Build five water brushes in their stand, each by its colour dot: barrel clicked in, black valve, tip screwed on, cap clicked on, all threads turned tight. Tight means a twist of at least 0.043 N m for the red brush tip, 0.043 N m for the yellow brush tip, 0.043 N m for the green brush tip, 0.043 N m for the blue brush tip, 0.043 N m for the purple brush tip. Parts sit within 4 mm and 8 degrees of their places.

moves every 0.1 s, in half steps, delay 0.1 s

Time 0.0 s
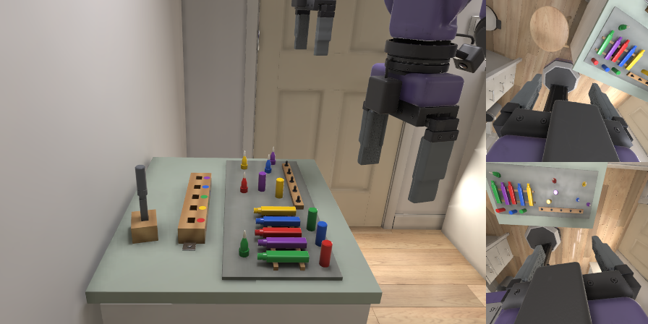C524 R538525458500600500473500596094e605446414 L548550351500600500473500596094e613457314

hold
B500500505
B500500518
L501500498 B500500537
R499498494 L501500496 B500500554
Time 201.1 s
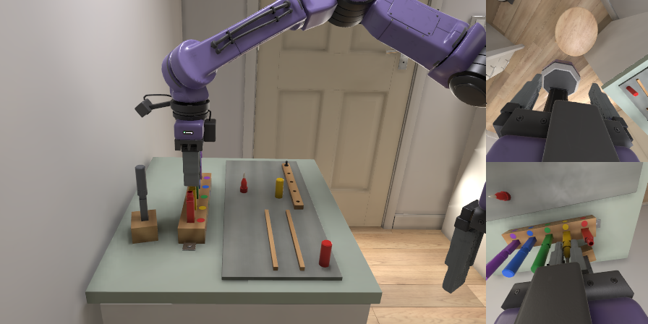C524 R478583411500600500494500400017e551496440 L565567314500600500442500582094e639475301

R500502500500648500500
R500502500500648500500
R500502500500646500500
R500502500500646500500
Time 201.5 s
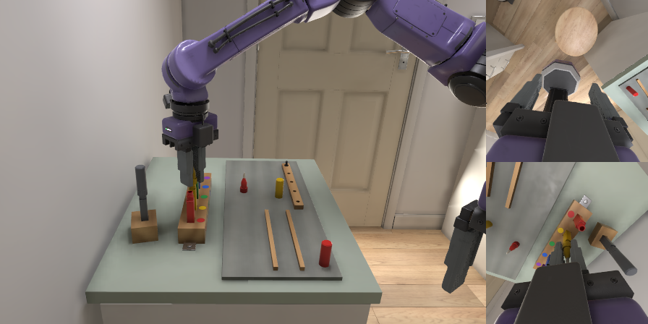C524 R478583411500600500423500437017e551492432 L565567314500600500442500582094e639475301

R498502499500646500500
R498502499500646500500
R498502499500646500500
R498502499500646500500
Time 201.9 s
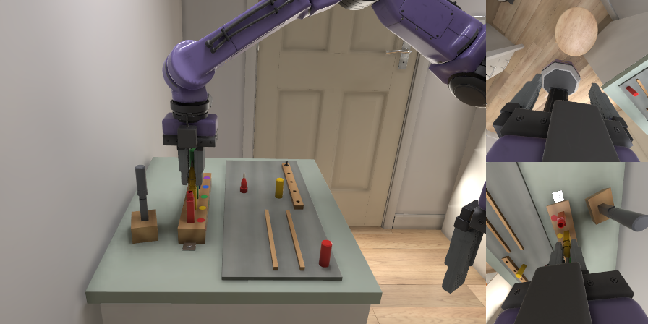C524 R478583411500600500400500503017e552490424 L565567314500600500442500582094e639475301

R498502499500644500500
R498502499499644502500
R500502500499644502500
R500502500500646503500
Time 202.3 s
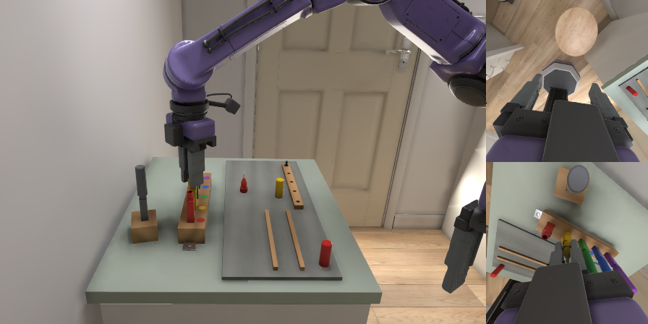C524 R478583411501600500441500581017e552489417 L565567314500600500442500582094e639475301

R498502499500646500500
R498502499500646500500
R498502499500646500500
R498500499502646501500
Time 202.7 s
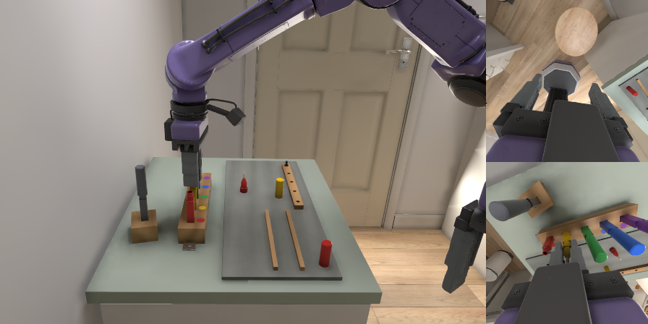C524 R478583411501600500519500598017e553490410 L565567314500600500442500582094e639475301

R498500499502644501500
R498500499500644500500
R500500500500644500500
R500500500500646500500
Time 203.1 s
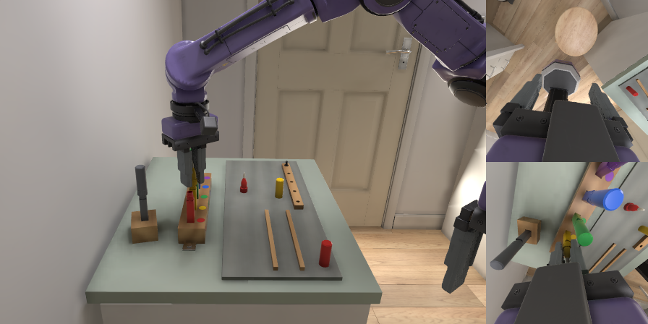C524 R478583411500600500578500562017e553491404 L565567314500600500442500582094e639475301

R500500500502646501500
R500500500502646501500
R500500500500644500500e503518468
R500500500500644500500
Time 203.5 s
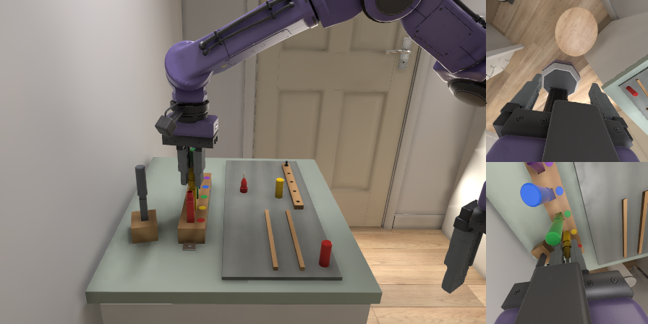C524 R478583411500600500597500476017e554493399 L565567314500600500442500582094e639475301

R500498500500638500500e502522467
R500498500500600500500
R500498500500556500500
hold
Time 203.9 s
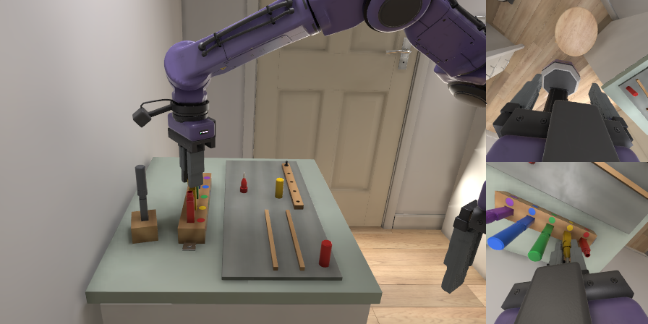C524 R478583411500600500559500419017e554496394 L565567314500600500442500582094e639475301

hold
hold
R500498500500500500500
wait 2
R500498500500500500510
R500498500500500500508
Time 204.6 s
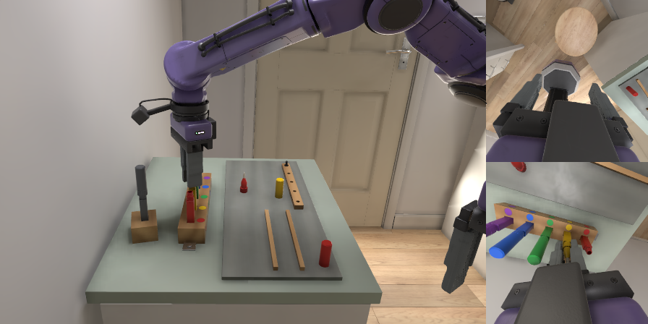C524 R478583411500600500546500411017e554496394 L565567314500600500442500582094e639475301

hold
hold
R500500500500476500500
R500502500500432500500
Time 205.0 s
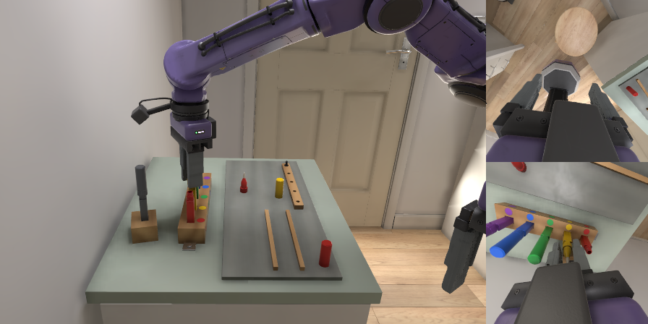C524 R478583411500600500546500411025e554496394 L565567314500600500442500582094e639475301

R500500500500390500500
R502500501500366500500
R500500500500358500500e499488519
R500500500500356500500
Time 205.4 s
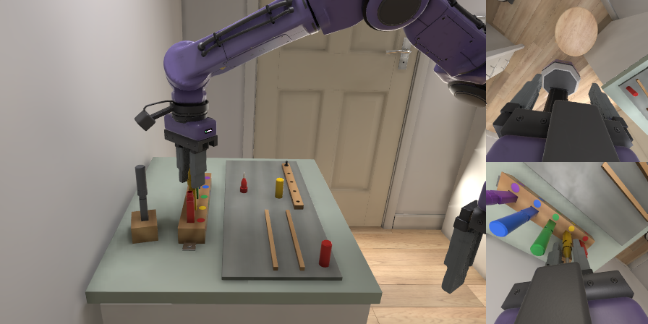C524 R478583411500600500575500434025e554495396 L565567314500600500442500582094e639475301

R500500500500354500500
R500498500500354500500
R500500500500354500500
R502500501500356500500
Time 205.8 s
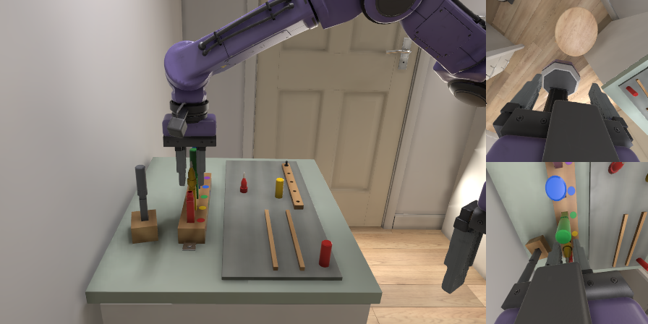C524 R478583411500600500598500519025e553493400 L565567314500600500442500582094e639475301

R501500498498356499500e498490530
R501500498498356499500
R501498498500354500500
R500498500500354500500
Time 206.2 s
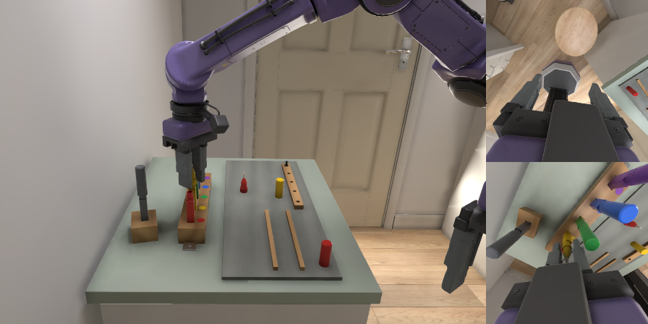C524 R478583411500600500554500584025e553491405 L565567314500600500442500582094e639475301

R502498501500354500500
R500500500500354500500
R500500500500356500500
R500500500500356500500
